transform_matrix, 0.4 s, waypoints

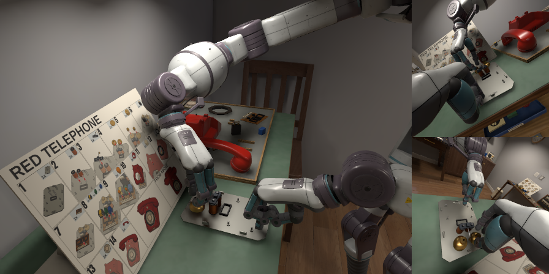R 742 -34 60, -2 5 -100, -16 99 5, 18, tips 21 38 153, 34 77 155, 9 77 154. L 624 79 24, 20 -18 -96, -75 60 -27, 0, tips 30 -54 100, 25 -62 154, 8 -54 93. Base. Camera 924 523 503, -31 -84 -44, -94 34 1
right matrix: -0.987 -0.162 -0.016 0.742 -0.163 0.986 0.046 -0.034 0.009 0.048 -0.999 0.060; gripper: 0.018; thumb: 0.021 0.038 0.153; index: 0.034 0.077 0.155; middle: 0.009 0.077 0.154
left matrix: -0.627 -0.752 0.204 0.624 -0.779 0.603 -0.175 0.079 0.009 -0.268 -0.963 0.024; gripper: 0.000; thumb: 0.030 -0.054 0.100; index: 0.025 -0.062 0.154; middle: 0.008 -0.054 0.093
base: 0.000 0.000 0.000

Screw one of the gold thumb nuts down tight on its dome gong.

right matrix: -0.987 -0.159 -0.015 0.743 -0.160 0.986 0.048 -0.033 0.007 0.049 -0.999 0.055; gripper: 0.019; index: 0.034 0.077 0.154; middle: 0.009 0.078 0.154
left matrix: -0.627 -0.754 0.197 0.624 -0.779 0.604 -0.167 0.080 0.007 -0.258 -0.966 0.016; thumb: 0.030 -0.055 0.100; index: 0.024 -0.068 0.155
